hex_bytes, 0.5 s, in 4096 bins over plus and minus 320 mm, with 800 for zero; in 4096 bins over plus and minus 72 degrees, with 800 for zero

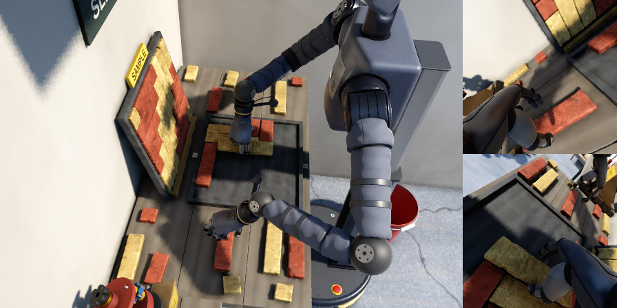R 73 1118 1031, 3 96 27, -11 27 -96, 44, tips 15 17 124, 24 76 125, 6 76 125, -10 43 56, -22 42 51. L 3 1123 663, 2 100 0, 99 -2 -10, 57, tips 15 -11 125, 24 -82 126, 6 -82 125, -10 -40 66, -21 -38 59. Base. Camera 1176, 2 75 66, 100 -2 0

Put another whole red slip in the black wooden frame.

7FA8348B7800800800B378008008008008008008008008008008008008008008007FF8008ED7F78007F76A1800800800800800800800800800800800800800800800800800800
